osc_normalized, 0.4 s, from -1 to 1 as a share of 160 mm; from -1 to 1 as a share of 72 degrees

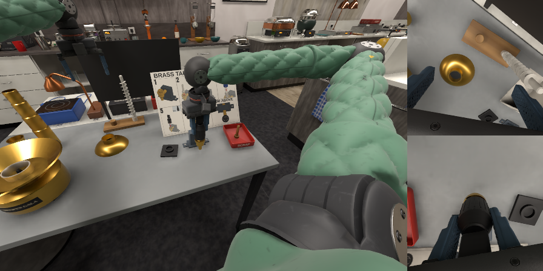R 495 -347 129, 0 0 -100, 19 98 0, 42. L 901 -111 282, 0 0 -100, 0 -100 0, 110. Camera 127 -60 475, 60 -50 -63, -64 -77 0

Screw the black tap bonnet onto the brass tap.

[-0.002, 0.000, -0.017, -0.002, -0.003, -0.080, 0.42, 0.000, 0.000, 0.000, 0.000, 0.000, 0.000, -1.00]
